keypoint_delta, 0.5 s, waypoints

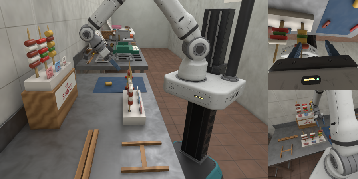R -94 262 933, 59 78 20, -32 0 95, 74. Base. Camera 451, 1 39 92, 100 -1 0

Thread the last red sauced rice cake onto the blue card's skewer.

R510532559503499570440497534 B500500500
